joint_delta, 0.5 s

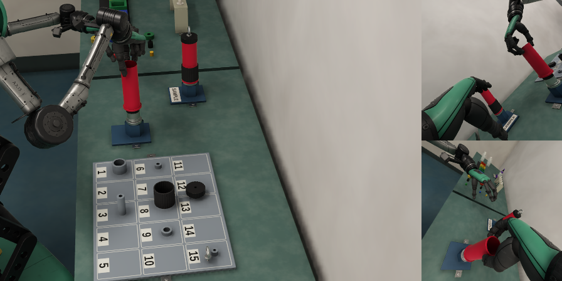R joints 13 36 -6 121 49 -84 -10, 447 -213 224, 3 -2 -100, 81 59 1, 39, tips 15 19 124, 24 71 125, 5 74 125, -10 43 56, -22 41 51. L joints 30 7 -16 63 95 -57 -86, 571 -13 156, 26 -66 -70, -26 65 -71, 96, tips 15 12 123, 21 -106 124, 4 -106 125, -12 -107 122, -28 -104 102. Torso joints 342. Base. Camera -525 -1660 1184, 54 61 -58, 75 -67 0

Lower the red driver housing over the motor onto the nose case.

R495498497495495510496485t502520496i499492499m501488497r500500500l500500500 B500500500
